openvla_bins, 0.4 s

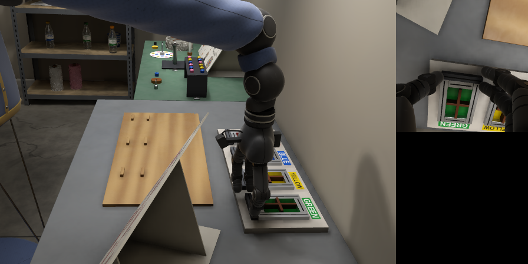R 112 138 899, -5 89 45, -16 -45 88, 64, tips 0 -44 177, 15 42 178, -15 42 178. Base. Camera 561, 4 -90 -43

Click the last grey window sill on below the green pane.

128 127 127 128 128 128 115 128 128 128 128 128 128 128 128 128 128 128 128
